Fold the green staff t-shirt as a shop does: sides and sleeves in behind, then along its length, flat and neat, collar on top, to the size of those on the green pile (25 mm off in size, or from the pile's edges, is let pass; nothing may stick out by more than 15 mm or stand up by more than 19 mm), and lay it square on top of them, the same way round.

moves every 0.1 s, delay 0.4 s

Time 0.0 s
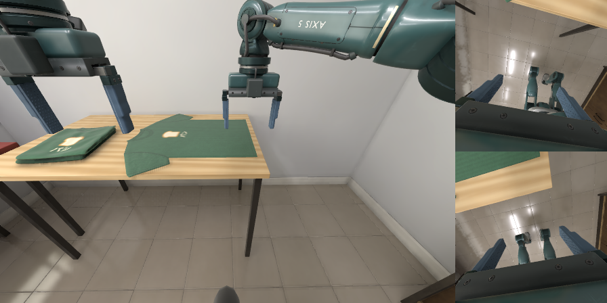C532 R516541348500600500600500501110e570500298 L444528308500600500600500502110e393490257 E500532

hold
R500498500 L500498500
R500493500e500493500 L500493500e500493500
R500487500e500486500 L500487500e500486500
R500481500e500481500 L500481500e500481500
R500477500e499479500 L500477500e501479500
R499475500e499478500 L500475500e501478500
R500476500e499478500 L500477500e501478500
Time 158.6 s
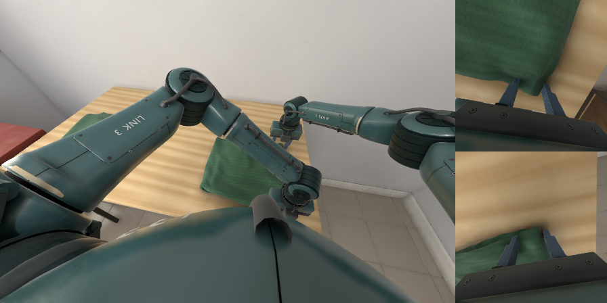C549 R560628367502599510598500480048e587548297 L545630290502600501598498479046e482540318 E512550

hold
hold
R500500500500500500496 L500502500500500500497
hold
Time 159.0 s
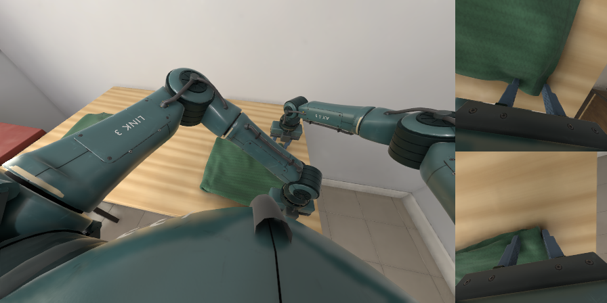C549 R560628367502599510598500480045e587547297 L545630290502600500598498479046e482540318 E512550

hold
L501502500
R501501501500500499496 L501502500499500499496
hold
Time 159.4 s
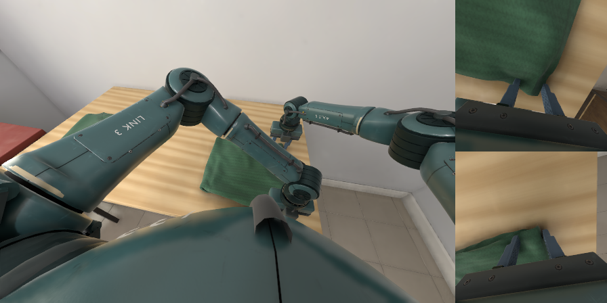C549 R560628367502599510598500480043e587548297 L545630290502600501598498479044e482540318 E512550

hold
hold
R500500500500500500496 L501502500500500500495
hold
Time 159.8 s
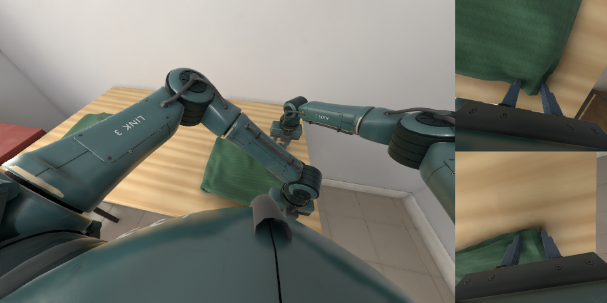C549 R560628367502599511598500480040e587548297 L545630290502600500598498480040e482540318 E512550

hold
hold
R500501500500500500496 L500502500499501499496
hold
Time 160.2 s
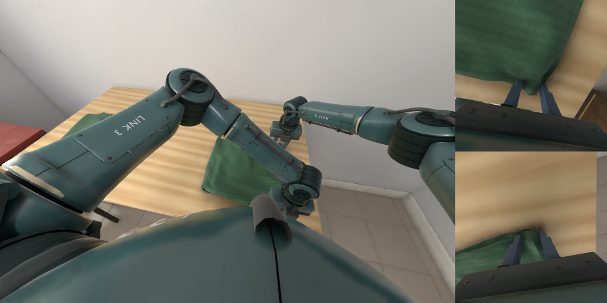C549 R560628367503599511598500480036e587547297 L545630290502600501598498480035e482540318 E512550

hold
hold
R501501500500500500495 L501502500500500500496
hold
hold
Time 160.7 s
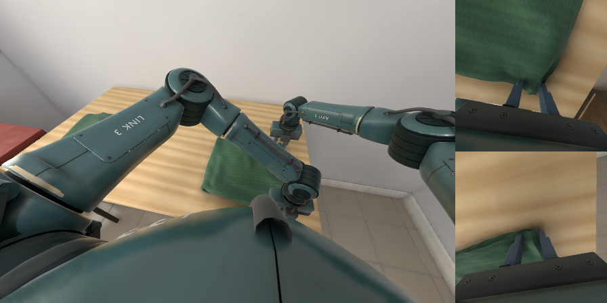C549 R560628367502599511598500480032e587547297 L545630290502600500598498479031e482541318 E512550

L500502500
R500500500500500500496 L500502500500500499495
hold
hold
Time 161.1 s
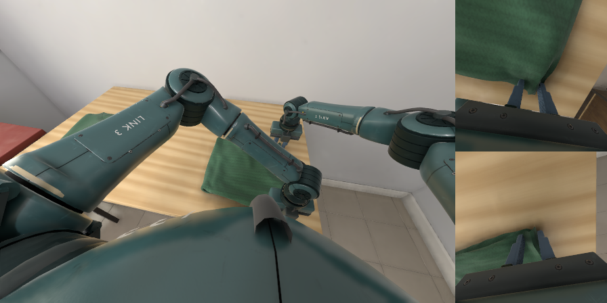C549 R560628367502599511598500480027e587547297 L545630290502600500598498479028e482541318 E512550

hold
R500501501500500500496 L500502500500500500496
hold
R500501500
hold
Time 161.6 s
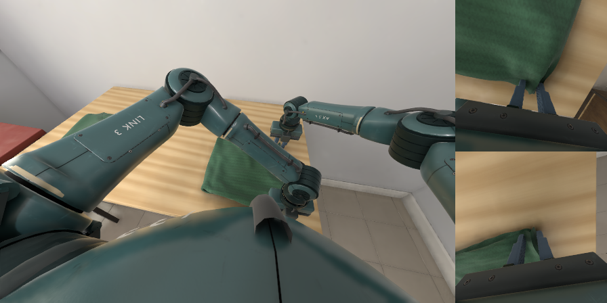C549 R560628367502599511598500480023e587547297 L545630289503600500598497479023e482541318 E512550

R500501500500500500495 L500502501499500500495
hold
hold
hold
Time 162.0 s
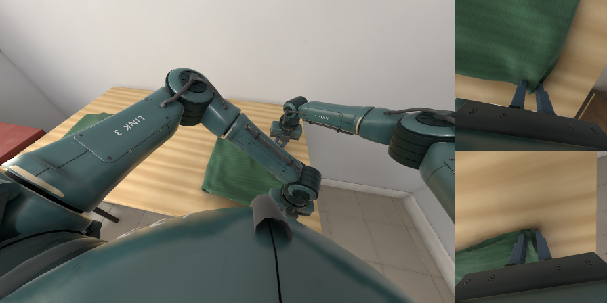C549 R560628367502599511598500480020e587547297 L545630289503600501598497479020e482540318 E512550

R501501500500500500495 L500502501500500500496
hold
hold
hold
R500501501499500500493 L500502500500500500494
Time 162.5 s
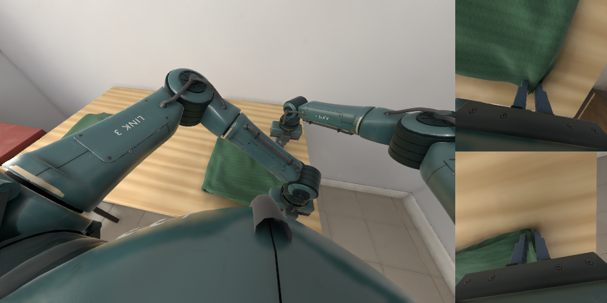C549 R560628367502599511598500480016e587547297 L545630289503600500598497479015e482541318 E512550

R500501500499500500493 L500502501500500500494
R500502500
hold
hold
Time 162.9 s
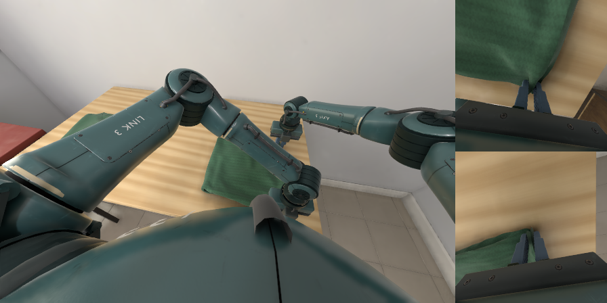C549 R560628367502599511598500480010e588547297 L545630290503600500598497479008e482541318 E512550

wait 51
R500499500 L499499501
R499497500 L498496501
R497494501 L498493501
R496492501 L497491501
R496490500 L496489501
R496489500 L496488502
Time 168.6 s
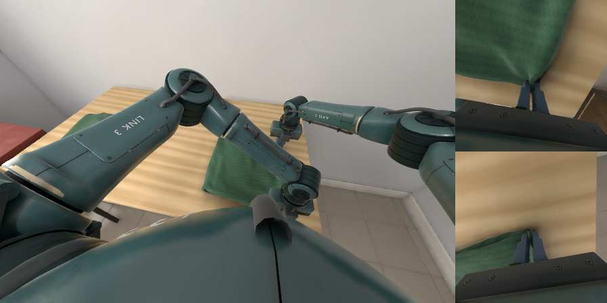C549 R560628367502599510598500480009e587547298 L545630290503600500598497479006e482540318 E512550

R496489501 L496487502
R495489501 L496488501
R495490500 L496489501
R496491500 L497490501
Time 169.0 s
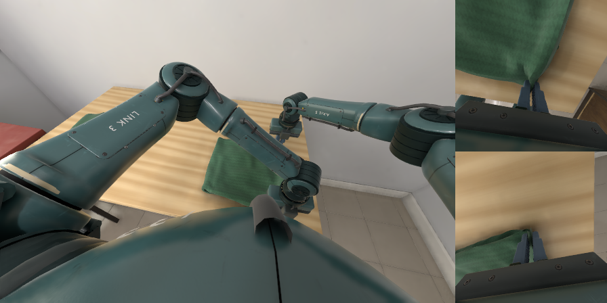C550 R558624367502599510598500480009e587545298 L544626290503600500598497479006e480538319 E512550

R497493501 L498492501
R498495500 L498494501
R499497500
hold
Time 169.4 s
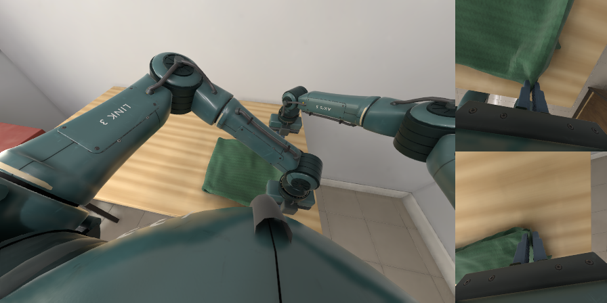C550 R556620367502599510598500480009e587543298 L542621291503600500598497479006e477535320 E512550

L500500500
hold
hold
hold
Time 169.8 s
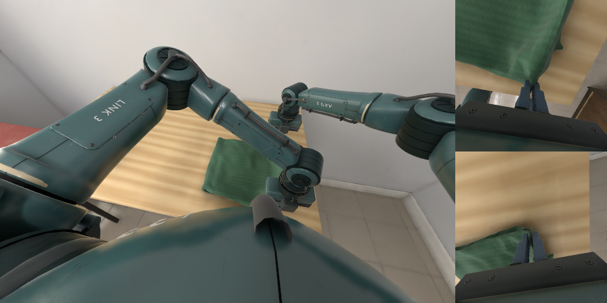C550 R555617368502599510598500480009e587541298 L541618291503600500598497479006e476533321 E512550

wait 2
R498497500 L498496500
R495493500 L496493501
R493490501 L494490501e494491502
R492489501 L493488501e493489502
R491487501 L492487501e491488502
R490486501 L491486502
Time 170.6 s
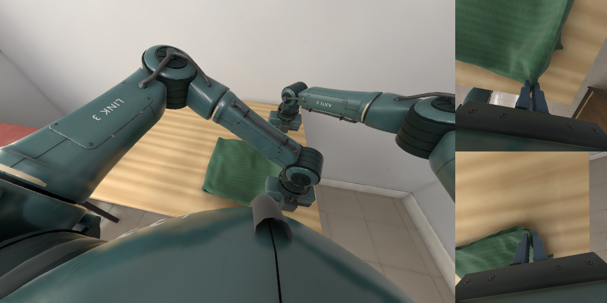C550 R555616368502599510598500480009e587541298 L540617291503600500598497479006e475533321 E512550

R489483501 L490483502
R488482501 L489481502
R487481501 L488481502
R486481502 L486480502
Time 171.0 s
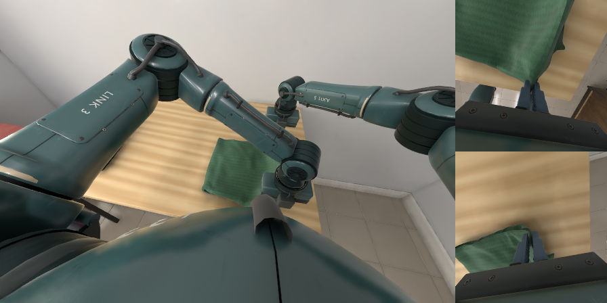C550 R551612368502599510598500480009e585539299 L537612292503600500598497479006e472529322 E512550

R485480503 L485479503499500500500
R484479503 L485479503
R484479503 L485479503
R483478503 L484479503
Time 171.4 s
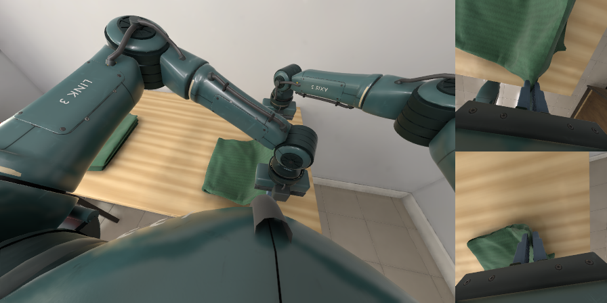C550 R545603368502599510598500480009e582535300 L532604293503600500598498479006e466524323 E512550

R483479503 L483478503
R483479504 L483479503e479485498
R483479504 L483479503
R483480503 L483480503500500500500
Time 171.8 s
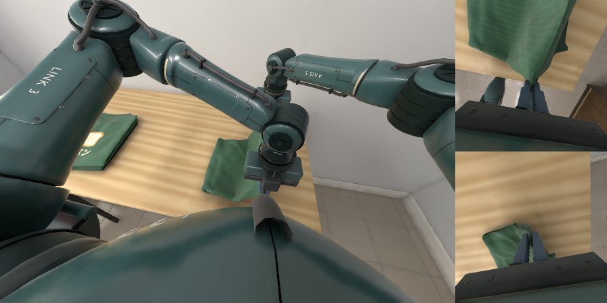C550 R538594370502599510598500480009e577531301 L525595294503600500598497479006e457518323 E512550

R483481503 L483481503
R484482504 L484482503
R485483504 L485483503
R485484503 L486484503
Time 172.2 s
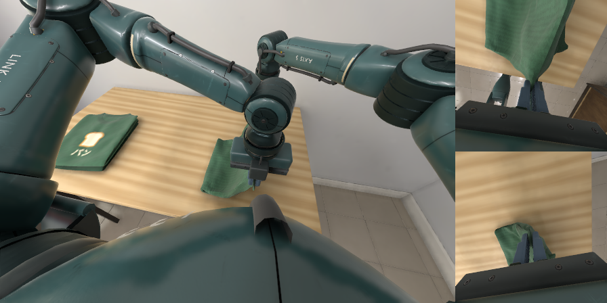C549 R531585371502599510598500480009e570528302 L517586296502600500598498479006e448513322 E512550

R486485503501500500500 L486485502
R487487503 L487487502499500500500
R489488503 L488489502
R490490502 L490490502
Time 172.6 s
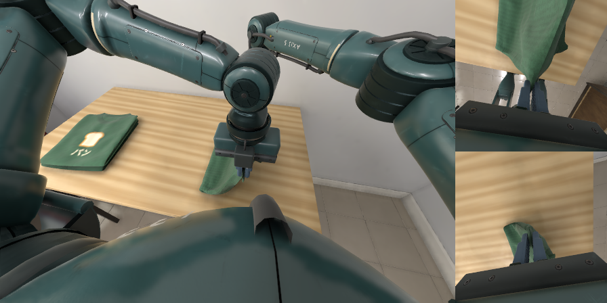C550 R523577373502599510598500480009e561525302 L510578298503600500598498479006e438510321 E512550

R492491502 L492491502
R494493502 L493493501
R496496501
L499499500
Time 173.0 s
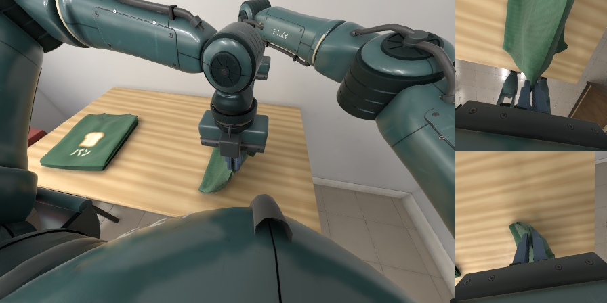C550 R518572374502599510598500480009e552524302 L505573298503600500598497479006e431508319 E512550

hold
hold
hold
B500502500
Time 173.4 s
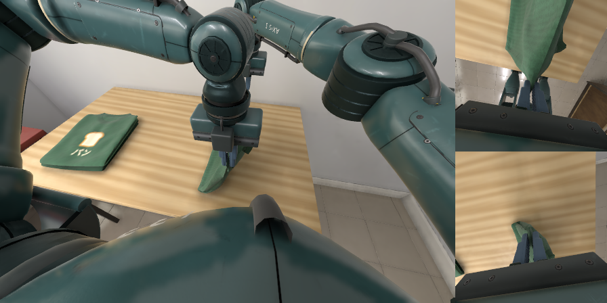C550 R515569374502599510598500480009e546523301 L502570299502600500598498479006e427508317 E512550

B500506500
B500511500
B500515500
B500519500
B500523500
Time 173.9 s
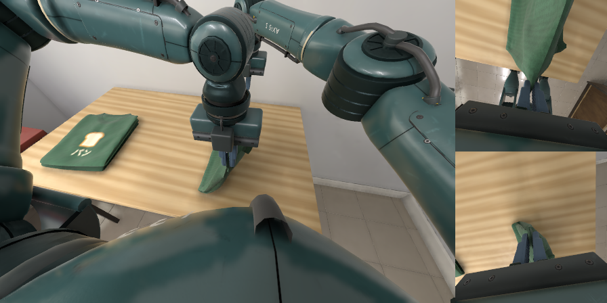C550 R515569374502599511598500480009e546523301 L502570299502600500598498479006e427508317 E512550

B500527500
B500530500
B500532500
B500535500
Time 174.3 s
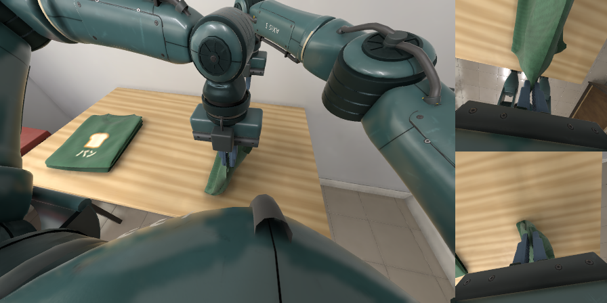C550 R516569374502599511598500480009e546523301 L502570299502600500598498479006e427508317 E512550

B500536500
B500536500
B500536500
B500536500
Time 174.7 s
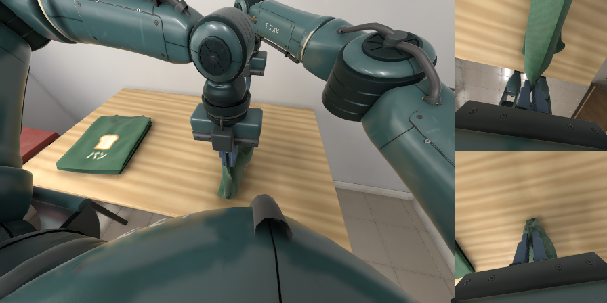C550 R516569374502599511598500480009e548523301 L502570299502600500598498479006e429508317 E512550

B500534500
B500533500
B500531500
B500528500
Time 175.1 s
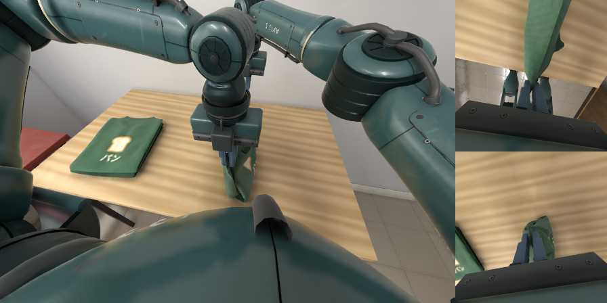C550 R516569374502599511598500480009e548523300 L502570299502600500598498479006e429508317 E512550

B500524500
B500521500
B500517500
B500513500
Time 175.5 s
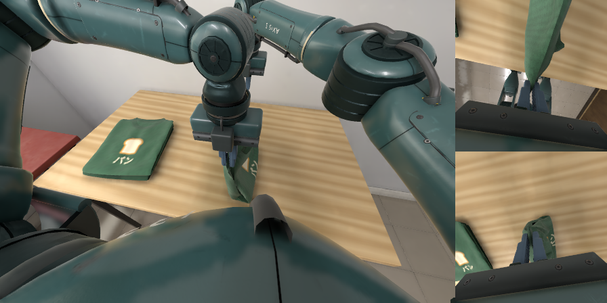C550 R516569374502599511598500480009e548523301 L502570299502600500598498479006e429508317 E512550

B500508500
hold
hold
hold
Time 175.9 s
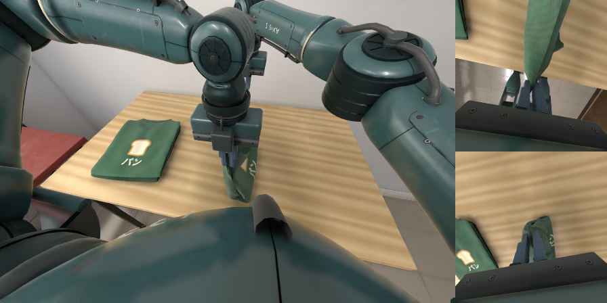C550 R516569374502599511598500480009e547523301 L502570299502600500598498479006e428508317 E512550

hold
hold
hold
hold
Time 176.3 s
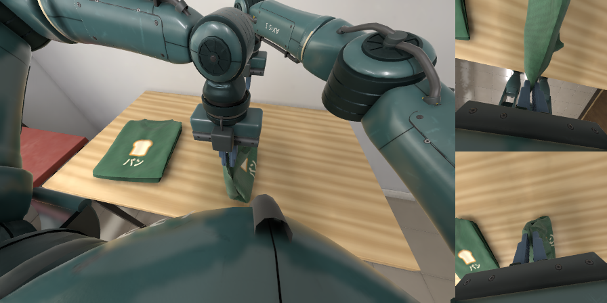C550 R516569374502599511598500480009e546523301 L502570299502600500598498479006e427508317 E512550

hold
hold
hold
hold
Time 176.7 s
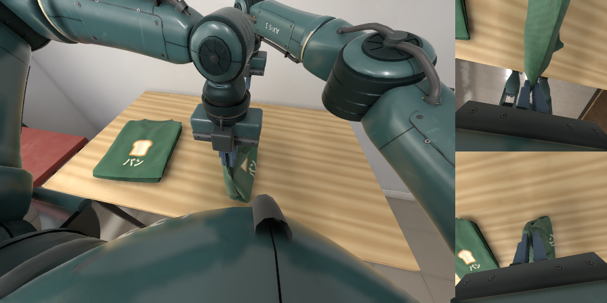C550 R516569374502599511598500480009e546523301 L502570299502600500598498479006e427508317 E512550

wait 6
B500498500
B500494500
B500489500
B500484500
B500479500
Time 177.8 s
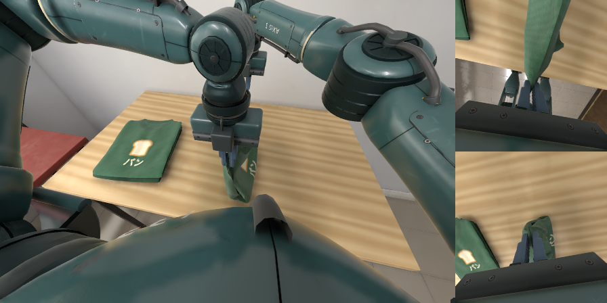C550 R516569374502599511598500480009e546523301 L502570299502600500598498479006e427508317 E512550

B500476500
B500472500
B500469500
B500467500
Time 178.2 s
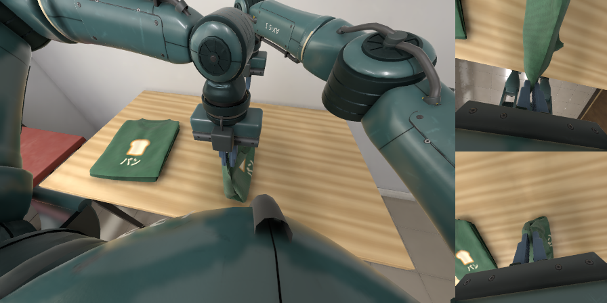C550 R516569374502599511598500480009e547523301 L502570299502600500598498479006e428508317 E512550

B500466500
B500464500
B500464500
B500464500
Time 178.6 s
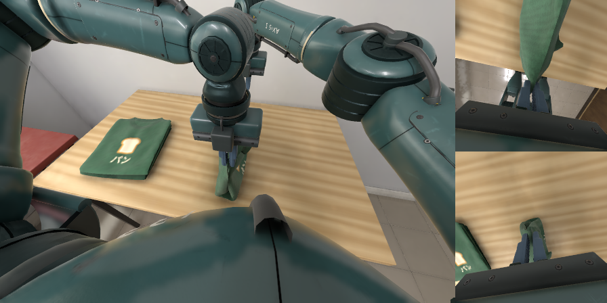C550 R516569374502599511598500480009e548523300 L502570299502600500598498479006e429508317 E512550

B500465500
B500467500
B500469500
B500471500
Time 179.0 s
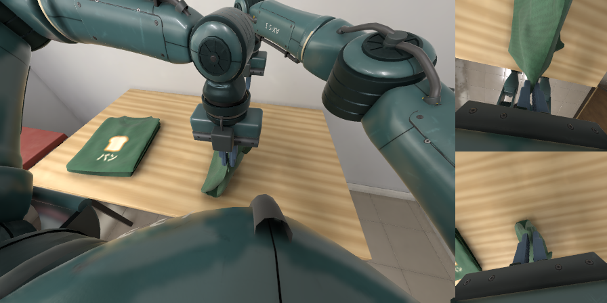C550 R516569374502599511598500480009e546523301 L502570299502600500598498479006e427508317 E512550

B500475500
B500480500
B500483500
B500488500
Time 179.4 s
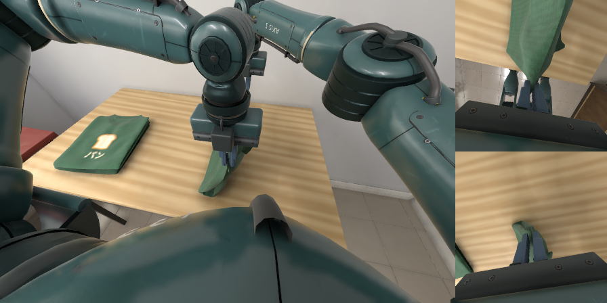C550 R516569374502599511598500480009e548523301 L502570299502600500598498479006e429508317 E512550

B500493500
hold
hold
hold
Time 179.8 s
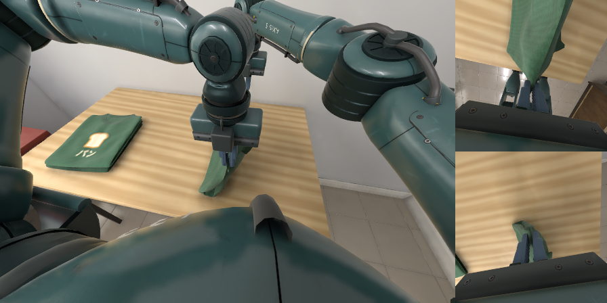C550 R516569374502599511598500480009e547523301 L502570299502600500598498479006e428508317 E512550

hold
hold
R503503499 L503503499
R506506499 L506506499
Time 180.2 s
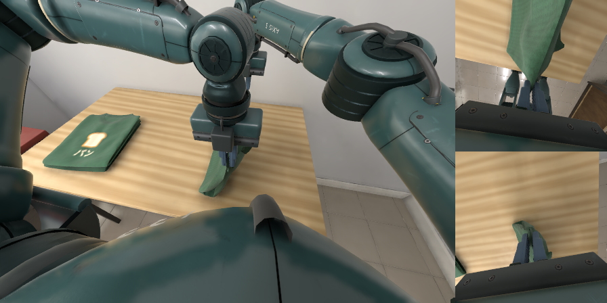C550 R516569374502599511598500480009e546523301 L502570299502600500598498479006e427508317 E512550

R510509498 L510509499
R511510497 L511510498
R512512497 L512512497
R513513497 L513513497
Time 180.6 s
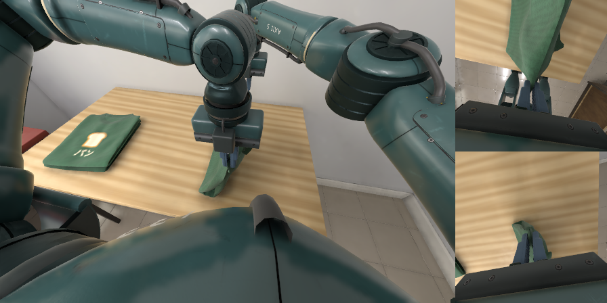C549 R517570374502599511598500480009e548523301 L503571299502600500598498479006e428508318 E512550

R515515497 L515515497
R516516496 L517516497
R518517496 L518517496
R519518496 L518517497501500500500
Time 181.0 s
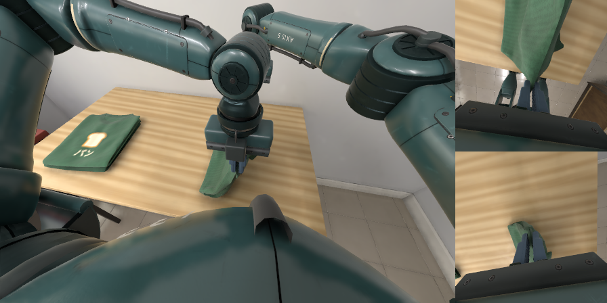C549 R521575373502599511598500480009e556524302 L508576298502600500598498479006e434509320 E512550

R519519496 L520519497
R519519496 L521519496
R521519496 L520520496e526508500
R521519496 L520520496500500500500
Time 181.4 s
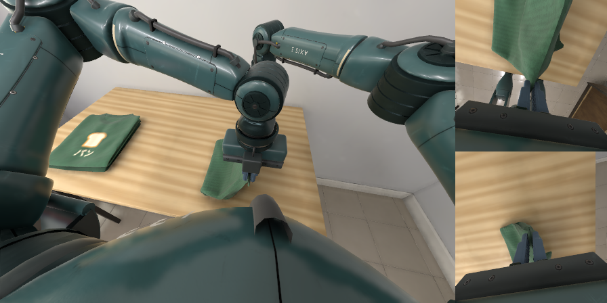C550 R529583372502599511598500480009e566526302 L515583296502600500598498479006e443512322 E512550

R520520495 L520519496
R520519495 L520519496
R520519496 L520519496
R519519496 L519518496
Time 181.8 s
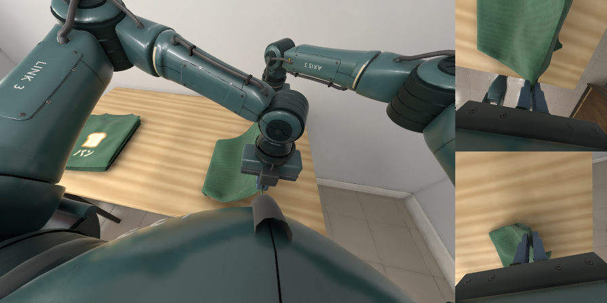C550 R537590370502599511598500480009e576529301 L523591295502600500598498479006e454516323 E512550

R517517496 L518517497
R517516497 L517517497
R516515497 L516515497501500500500
R515513497 L514513497
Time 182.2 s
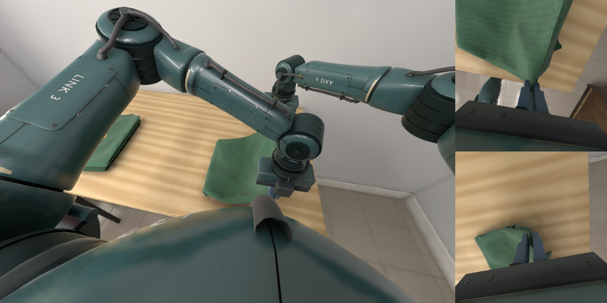C550 R547600368502599511598500480009e583533299 L534600292502600500598498479006e465521322 E512550

R512512497 L513512498
R511511498 L511511498e511504496
R509508498 L509508498
R507506498 L507506499
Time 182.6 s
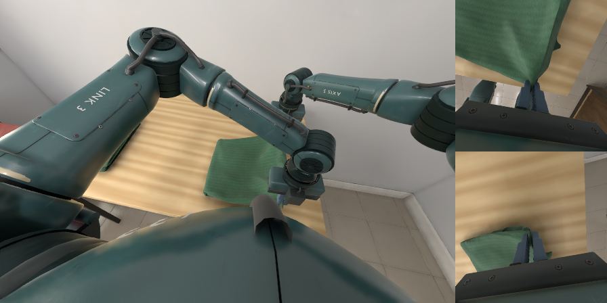C550 R553606367502599511598500480009e589536297 L540607291502600500598498479006e473527321 E512550

R504504499 L504504499
hold
hold
hold
